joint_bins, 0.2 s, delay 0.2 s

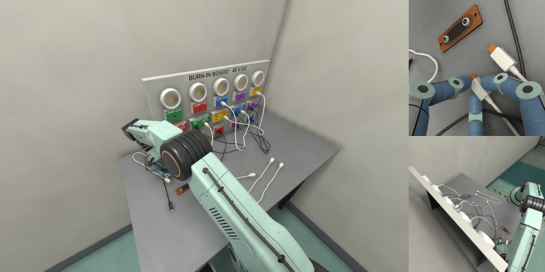R joints -16 45 54 -15 109 -15, 482 83 816, -56 -36 -75, 63 40 -66, 15, tips 0 -16 145, 13 7 145, -14 6 145. Torso joints 87. Base. Head -31 39. Camera 74 165 1344, 66 -41 -63, -52 -85 0

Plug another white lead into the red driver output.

128 129 126 129 130 127 0 128 128 128 128 128 128 128 128 128 128 128 128 128 128 128
